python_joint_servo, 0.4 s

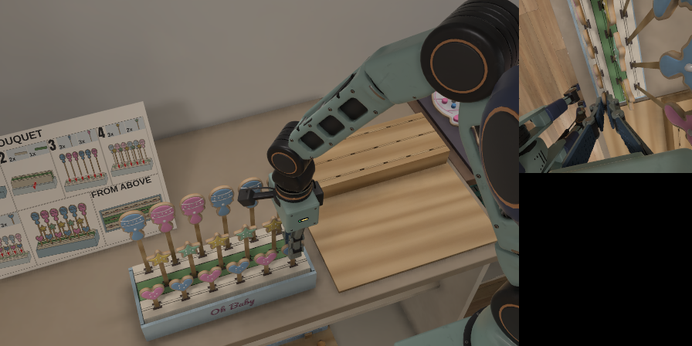R joints -23 27 12 120 -11 33 -48, 377 223 138, 1 -1 -100, 100 1 1, 8. Torso joints 433. Base. Camera -210 452 1095, 62 -18 -76, -32 -95 -3
arm.servo_j([-0.395, 0.479, 0.213, 2.100, -0.193, 0.579, -0.831])
arm.gripper.move(0.008)
torso.move(0.433)
base.move(0.000, 0.000, 0.000)

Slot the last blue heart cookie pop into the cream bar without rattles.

arm.servo_j([-0.395, 0.483, 0.211, 2.101, -0.195, 0.573, -0.829])
arm.gripper.move(0.015)
